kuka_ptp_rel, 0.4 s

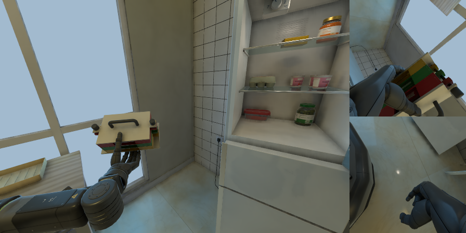R joints 24 36 -108 49 -31 -16 134, 142 -346 269, -42 0 -91, 91 0 -42, 20, tips 15 23 124, 15 71 125, 6 43 74, -10 40 66, -22 39 59. L joints 85 71 -73 141 1 -93 -96, 500 357 1089, 75 32 58, -53 -24 81, 96, tips 17 3 126, 20 -113 120, 4 -107 124, -13 -108 121, -28 -106 101. Torso joints 186. Base. Head 19 9. Camera 167 32 1314, 90 32 -30, 32 -95 -5

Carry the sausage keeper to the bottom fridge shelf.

R: PTP_REL {A1 -0.03, A2 -0.01, A3 0.05, A4 -0.04, A5 -0.07, A6 0.03, A7 0.03}
R: GRIP(19.7)
L: PTP_REL {A1 0.01, A2 -0.04, A3 0.00, A4 0.01, A5 0.00, A6 -0.05, A7 -0.02}
L: GRIP(83.6)
SET_base({forward 10.5, left -6.3, turn_left -3.12})
